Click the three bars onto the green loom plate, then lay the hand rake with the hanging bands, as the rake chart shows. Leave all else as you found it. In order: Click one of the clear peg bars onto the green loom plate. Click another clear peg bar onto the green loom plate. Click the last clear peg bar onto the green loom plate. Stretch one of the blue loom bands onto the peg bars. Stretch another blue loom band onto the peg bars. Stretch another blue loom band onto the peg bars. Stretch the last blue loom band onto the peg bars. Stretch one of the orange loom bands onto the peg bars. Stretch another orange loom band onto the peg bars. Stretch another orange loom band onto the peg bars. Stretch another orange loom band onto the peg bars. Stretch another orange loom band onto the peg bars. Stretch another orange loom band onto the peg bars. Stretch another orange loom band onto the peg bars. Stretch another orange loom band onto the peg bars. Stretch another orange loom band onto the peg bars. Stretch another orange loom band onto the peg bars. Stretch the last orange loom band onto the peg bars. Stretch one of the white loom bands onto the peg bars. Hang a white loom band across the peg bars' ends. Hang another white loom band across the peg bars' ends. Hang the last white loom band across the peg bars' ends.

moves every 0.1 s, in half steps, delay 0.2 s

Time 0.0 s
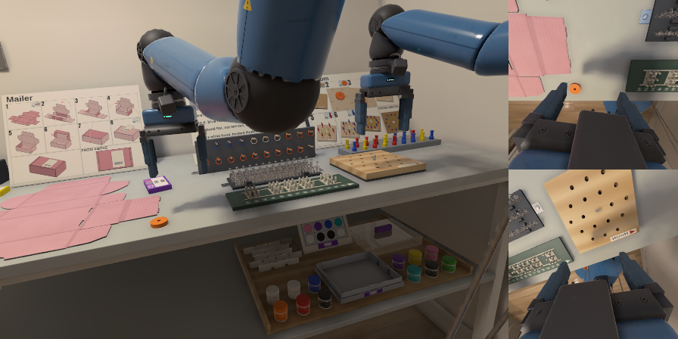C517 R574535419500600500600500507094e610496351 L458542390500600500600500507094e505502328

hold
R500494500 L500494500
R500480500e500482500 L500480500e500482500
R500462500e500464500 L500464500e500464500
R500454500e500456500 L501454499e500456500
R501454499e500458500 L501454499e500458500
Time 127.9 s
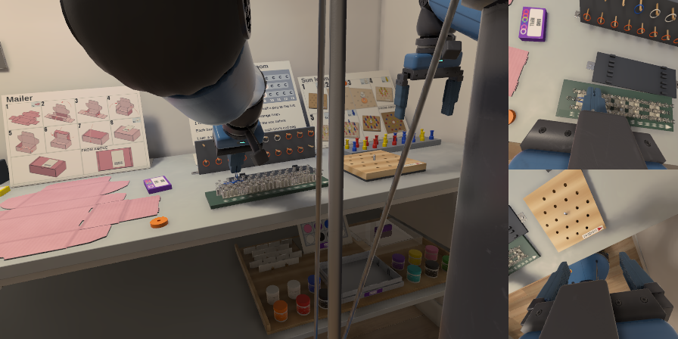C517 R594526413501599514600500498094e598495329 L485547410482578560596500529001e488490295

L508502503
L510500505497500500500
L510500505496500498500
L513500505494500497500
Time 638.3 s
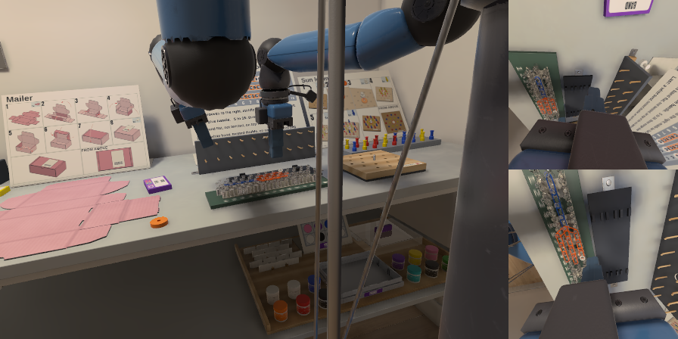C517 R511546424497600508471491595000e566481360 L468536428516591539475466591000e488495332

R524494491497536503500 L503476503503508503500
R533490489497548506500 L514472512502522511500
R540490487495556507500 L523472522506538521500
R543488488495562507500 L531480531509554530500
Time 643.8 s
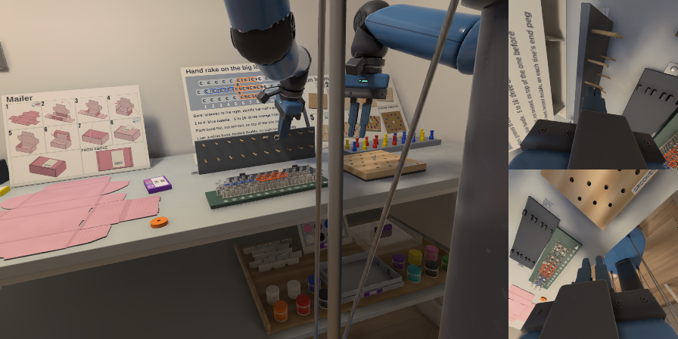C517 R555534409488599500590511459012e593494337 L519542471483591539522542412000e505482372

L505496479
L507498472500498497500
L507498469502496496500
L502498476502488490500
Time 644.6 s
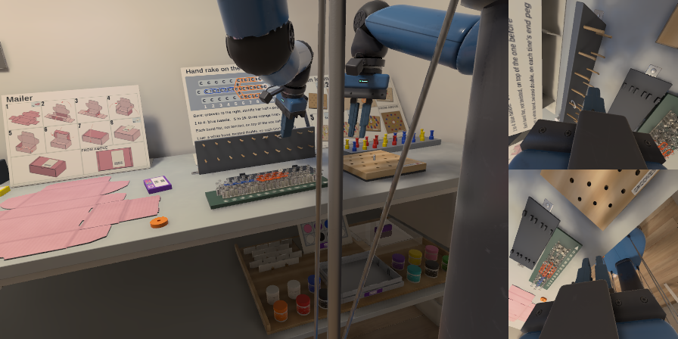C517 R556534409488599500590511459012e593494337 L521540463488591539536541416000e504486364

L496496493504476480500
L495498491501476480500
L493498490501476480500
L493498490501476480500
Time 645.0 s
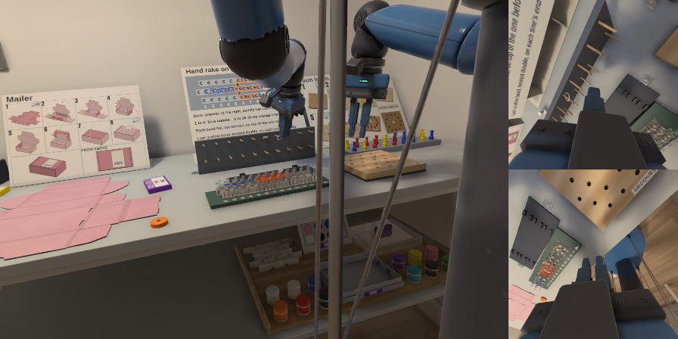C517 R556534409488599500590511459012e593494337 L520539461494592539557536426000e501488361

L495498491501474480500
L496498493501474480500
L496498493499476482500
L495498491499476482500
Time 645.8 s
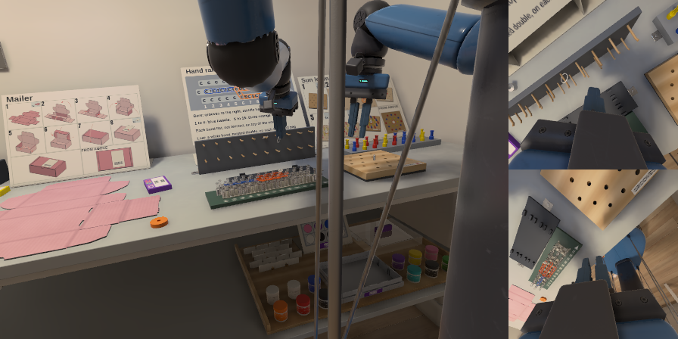C517 R555534409488599500590511459012e593494337 L517539457506592539588513454000e497490356

L493500490498476480500
L495500488497474481500
L493498490497474481500
L493500490495476480500
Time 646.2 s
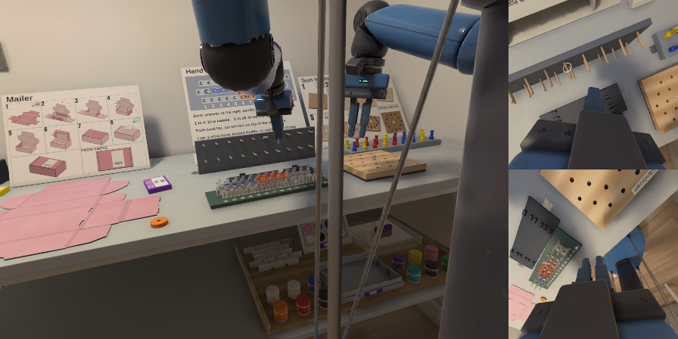C517 R555534409488599500590511459012e593494337 L516539455513591539596498472000e496491354

L492502488495476480500
L495500488497476481500
L493500490494476481500
L493502487494476481500
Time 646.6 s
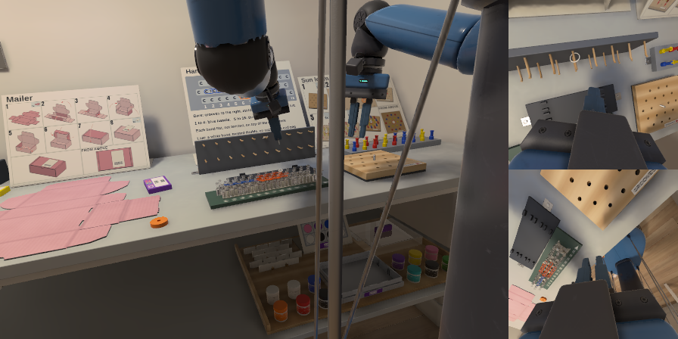C517 R555534409488599500590511459012e593494337 L515539453519590539598485489000e494492351

L493502487494476481500
L492502486492476480500
L491502487492476480500
L491502487492476480500
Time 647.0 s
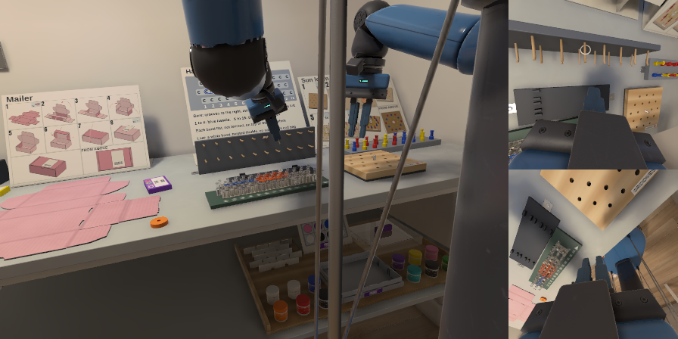C517 R556534409488599500590511459012e593494337 L513539451525589539595470509000e493492348

L491504484492476480500
L491506481491476481500
L490508480490476480500
L490508477488472478500
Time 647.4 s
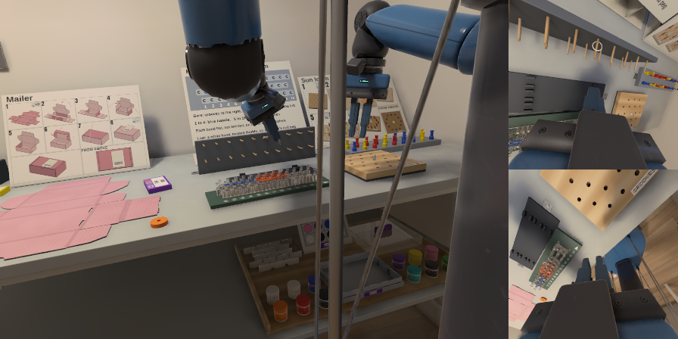C517 R556534409488599500590511459012e593494337 L513539449531587539586456528000e492493346

L487510477488474478500
L487512474487474477500
R496498498501502501500 L486514473485474478500
R483498502500510508500 L484514471484472480500
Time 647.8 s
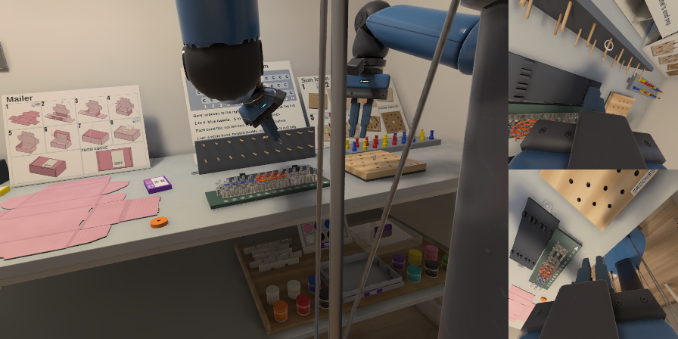C517 R556534409488599500590511459012e593494337 L512539447537584539573447544000e491493344

R467498509496518517500 L483516467483470475500
R450498516495530527500 L482518462480466472500
R441498524490534531500 L482522460478470474500
R444496522489532529500 L490514471484478480500
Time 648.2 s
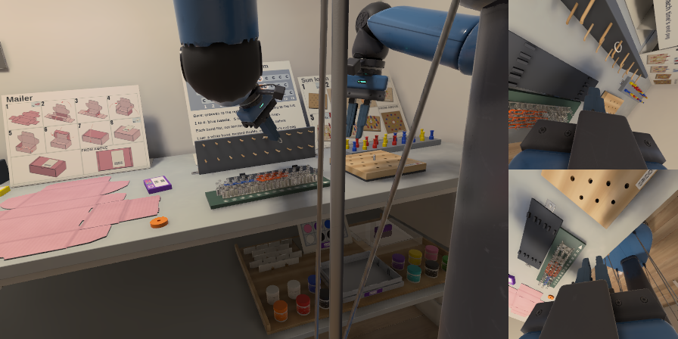C517 R553534410480598500586517451012e593494337 L512538446543581540556442559000e490494343

R444494522490530528500 L494506479487480480500
R448494518488528528500 L498494491489480483500
R451496521485528528500 L498500489487480482500
R451498521485526528500 L498502489485480481500
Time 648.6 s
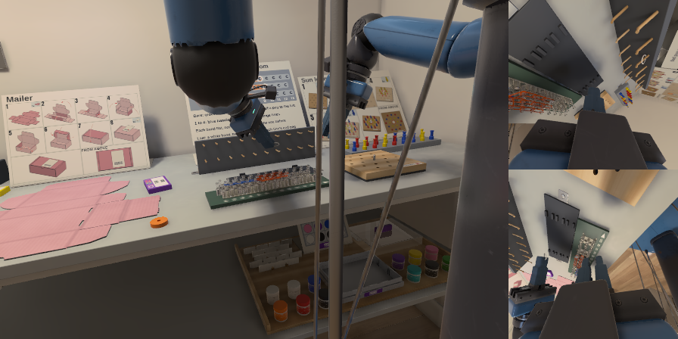C517 R539534416458591500565530431012e592493342 L508542439549579538532443576000e489495337

R451498521482526528500 L498502489485480481500
R451496521480524529500 L496502487487480482500
R452498522480524529500 L498502486485480481500
R460500521484518521500 L499502487485480481500
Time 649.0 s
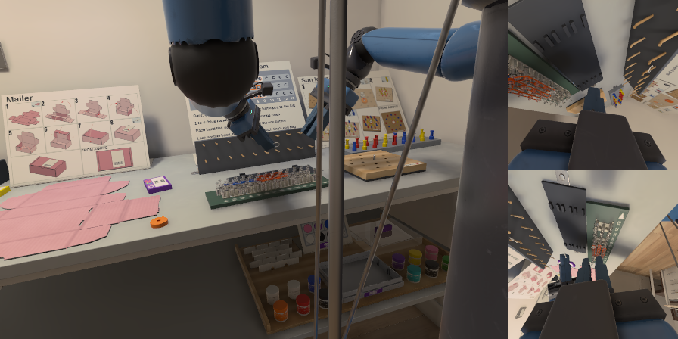C517 R529533421439580499542531415012e591492345 L508542436554576537512450586000e489495336

R467502520487512515500 L498502486485480481500
R474502522493508510500 L496502484485482481500
R479504522 L498502486485482481500
R484506521501500501500 L498502486482480481500
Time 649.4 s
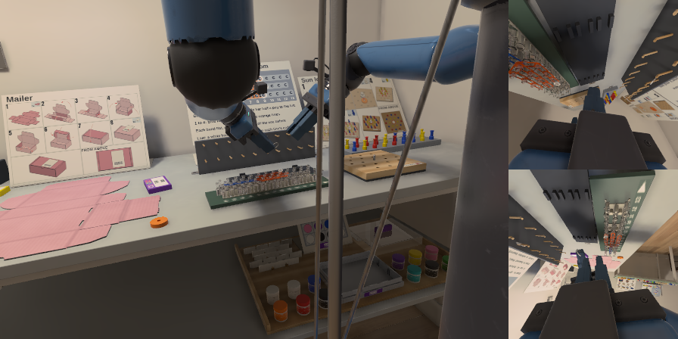C517 R520533426428569499526526407012e589491350 L507543433559572537492460591000e489495334

R487506518 L499502487484482482500
R492504512500500500500 L499502490489490488500
hold
hold
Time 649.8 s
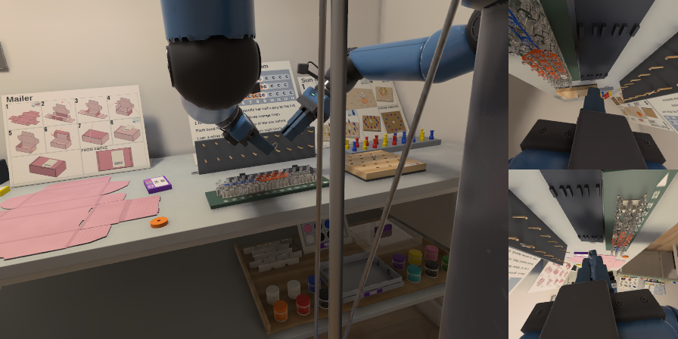C517 R517534430427568500525526407012e587489355 L507543430563568536475473593000e490495332

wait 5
L500500500
R496504498
R490510498500498500500
R485514498500496500500
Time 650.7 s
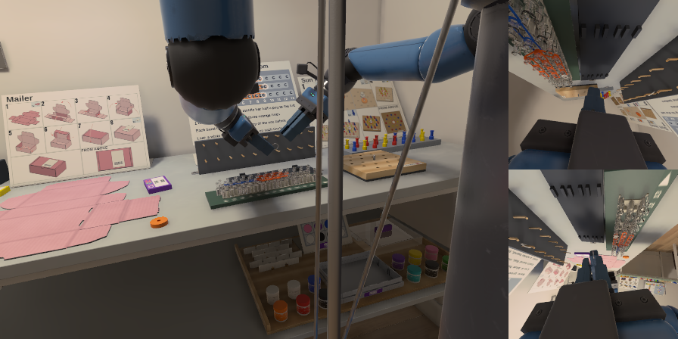C517 R517535431427568500525526407012e587489356 L507543430564568536475474593000e489495332

R483516499
R484514501500498500500
R489510500
R492508497
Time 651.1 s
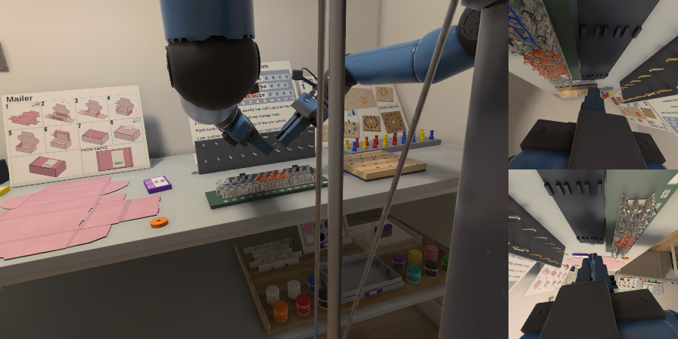C517 R514538430427568498527526407012e586488357 L507543430564568536475474593000e490495332

R493506498
R494504500
R497502500
hold
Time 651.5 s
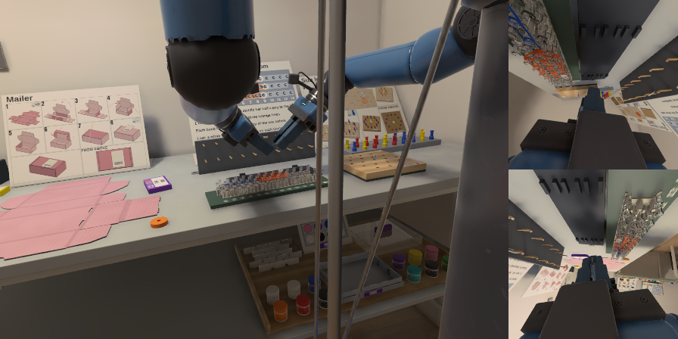C517 R512540430427568498527526407012e585487358 L507543430564568536475474593000e490495332

R500500500500500500497
hold
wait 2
R500498500500500500497
hold
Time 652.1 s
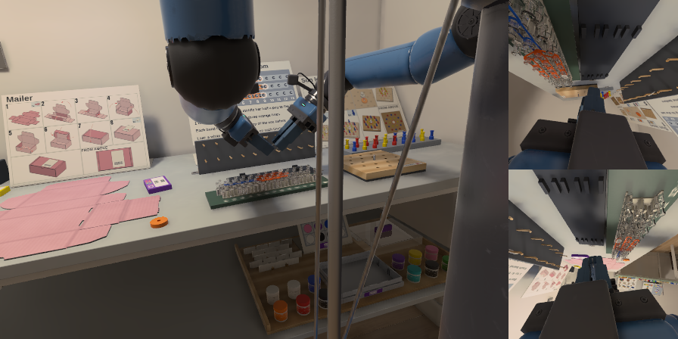C517 R512540430427568498527526407012e584487359 L507543430564568536475474593000e490495332

hold
R500500500
hold
R500500500500500500496
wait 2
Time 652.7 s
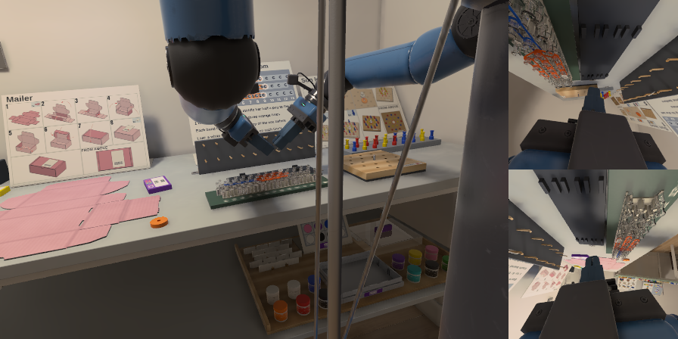C517 R512540430427568498527526407001e584487359 L507543430564568536475474593000e490495332

hold
hold
hold
hold
R500500500500500500512
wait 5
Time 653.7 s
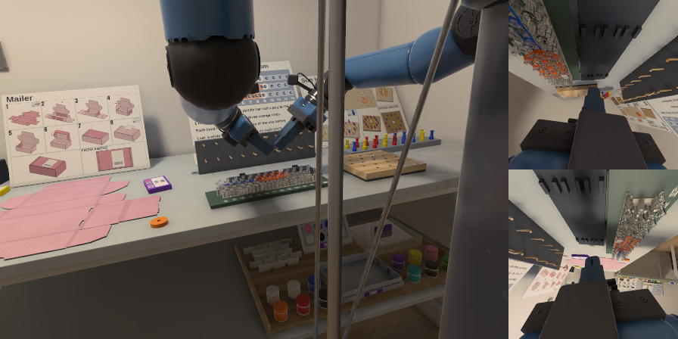C517 R511540430427568498527526407009e584487359 L507543430564568536475474593000e490495332

hold
hold
R501498499500500500497
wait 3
R500500500500500500497
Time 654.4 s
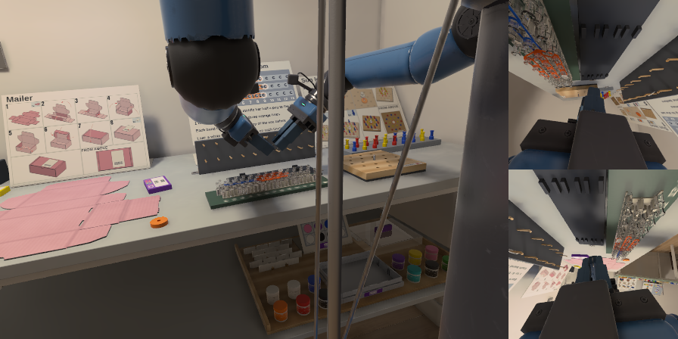C517 R512540430427568498527526407012e584487359 L507543430564568536475474593000e490495332

hold
hold
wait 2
R500500500500500500496
hold
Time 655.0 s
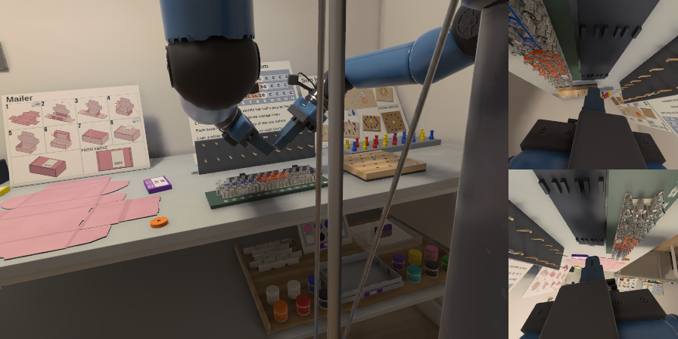C517 R512540430427568498527526407001e584487359 L507543430564568536475474593000e490495332

hold
R500498500501500499512
hold
hold
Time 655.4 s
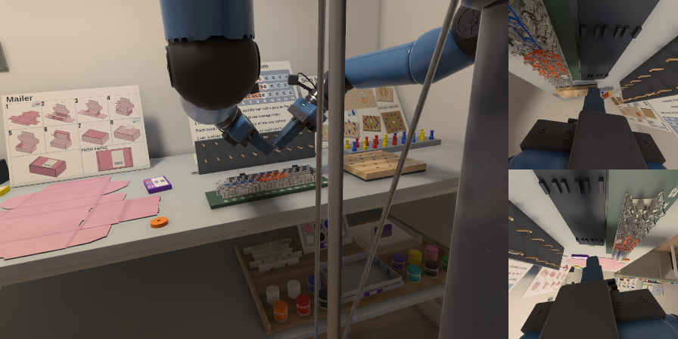C517 R512540430427568498527526407000e584487359 L507543430564568536475474593000e490495332

hold
hold
hold
hold
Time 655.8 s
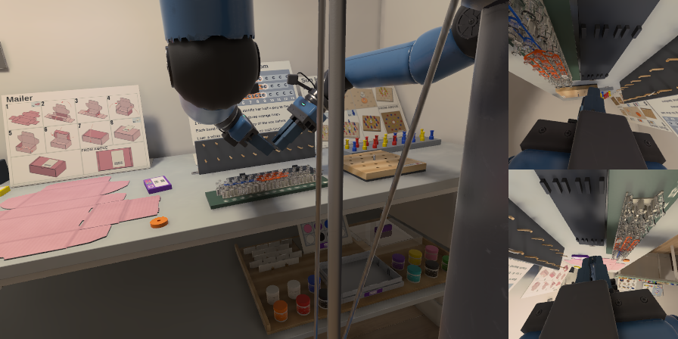C517 R512540430427569498527526407012e584487358 L507543430564568536475474593000e490495332

hold
R499500501
hold
hold
hold
R500500500500500500497
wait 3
R501498499500500500497
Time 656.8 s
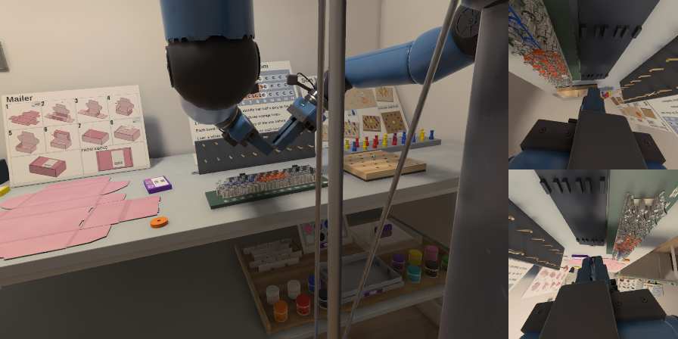C517 R511540431427569498527526407012e584487359 L507543430564568536475474593000e490495332

hold
hold
hold
hold
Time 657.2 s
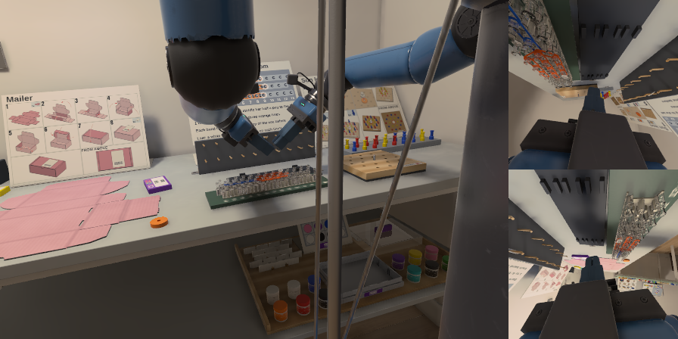C517 R512540430427569498527526407001e584487359 L507543430564568536475474593000e490495332

hold
L500500500500500500512
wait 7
L497494497
L493490495
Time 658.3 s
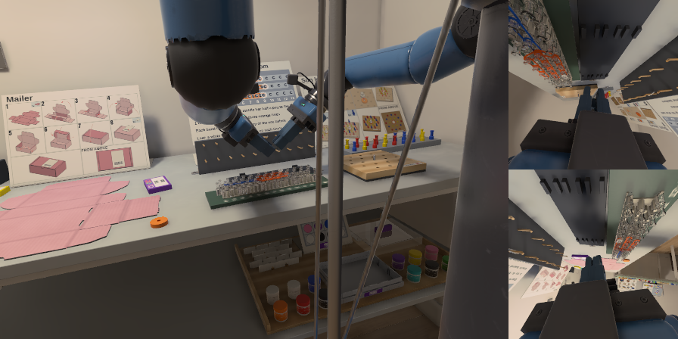C517 R512540430427569498527526407001e584487359 L507543430564568536475474593012e489495332

L489488494
R499500499499502499500 L488488492
R499502493492508491500 L485482489
R501504483487514482500 L479480489500500500488
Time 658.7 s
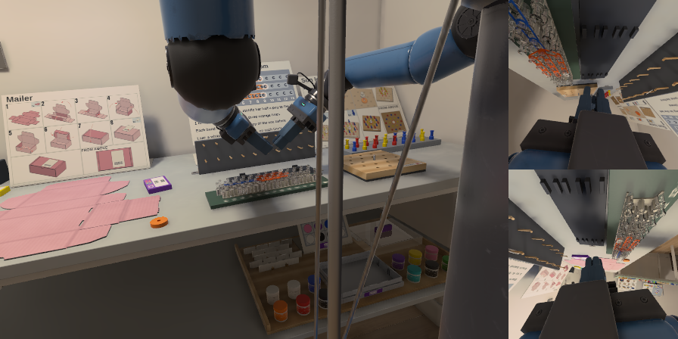C517 R512540430428569498527526407001e584487359 L505541429564568536475474593012e490495331

R501504477483520475500 L471480492500498506500
R500506470480524472500 L462482491498496510500
R498506469483524470500 L452488495498494518500
R500506467486522464500 L443496498498492524500
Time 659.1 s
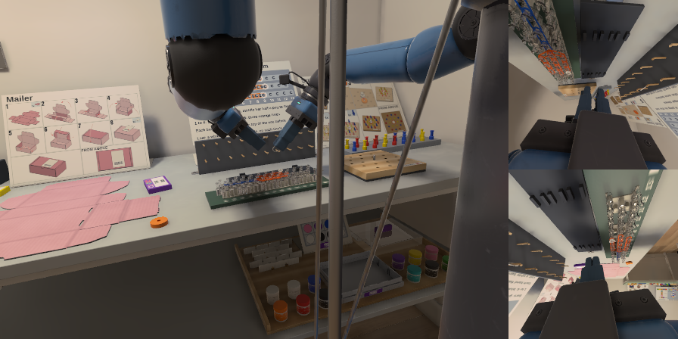C517 R512541427438578498518512402001e583488357 L500537428561570536475474593011e490495330

R497504467495514459500 L439496499497492527500
R496504469502504455500 L438496500497492527500
R493502469508488455500 L435496500497492527500
R489500470512472459500 L432496500497492527500
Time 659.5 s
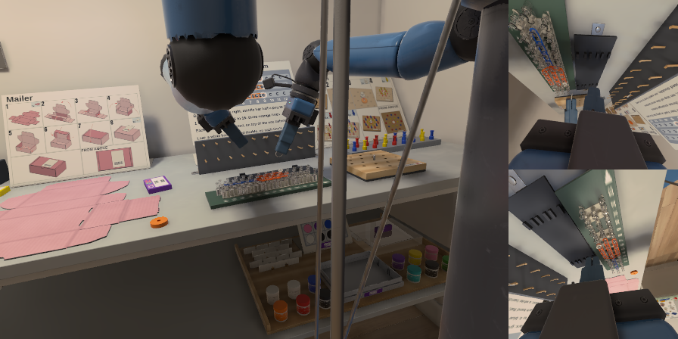C517 R514543422461592498505500400001e580488355 L489537428545581538474471592000e490495330

R490500477512454472500 L438496500497492527500
R496504484512442486500 L445500499498492524500
R496502487510434493500 L452498501499494520500
R498502489509434492500 L463500498499496514500
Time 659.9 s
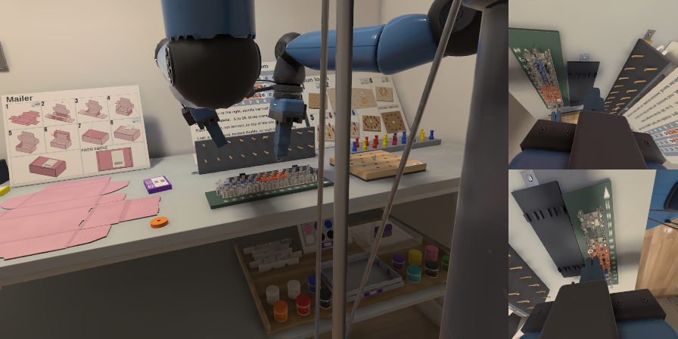C517 R513544417485599499531504405001e572485355 L476536428525589539475467591000e489495331

R499502490507434493500 L480500499498498507500
R500502489506434495500
R500504489506436495500
R499504487506434495500
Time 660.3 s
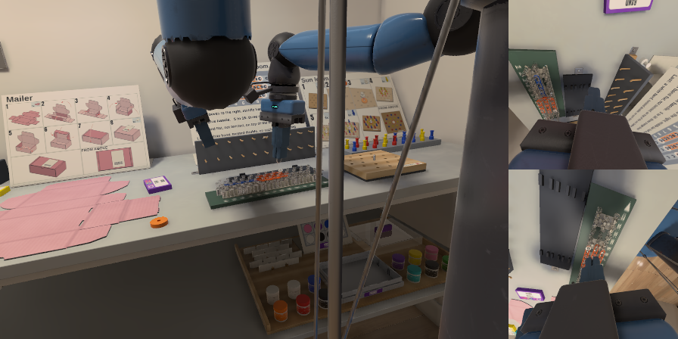C517 R512544414490599499574507433001e571485355 L469536429517591539475466591000e488495332

R501504486505434493500
R501502486505432493500
R500502489503436494500
R499502490500440494500
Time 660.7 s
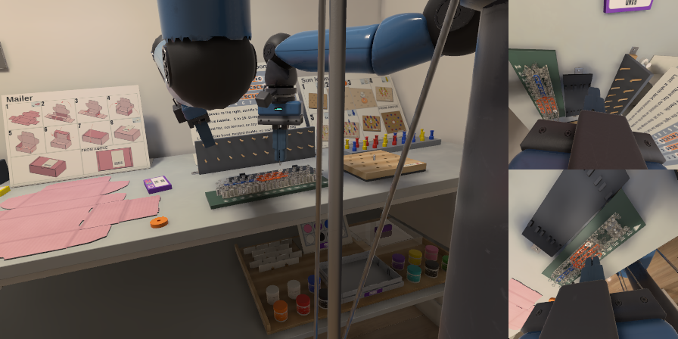C517 R512545412494600500595505471001e570485354 L469536429517591539475466591000e488495332

R500500492500448494500
R500500494502460496500
R500506494501472499500
R500510497500486500500
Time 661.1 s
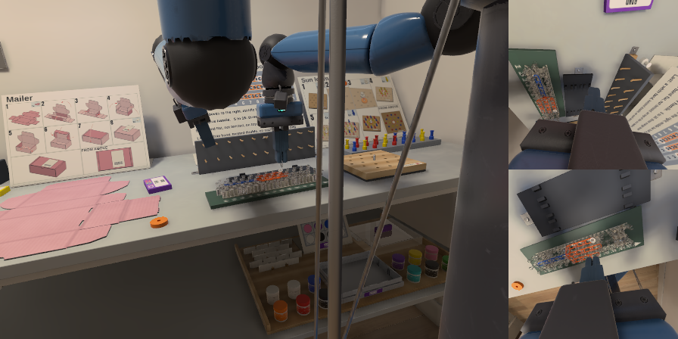C517 R513545410499600500598501519001e569485353 L469536429517591539475466591000e488495332

R501512499499494499500
R500512500
hold
hold
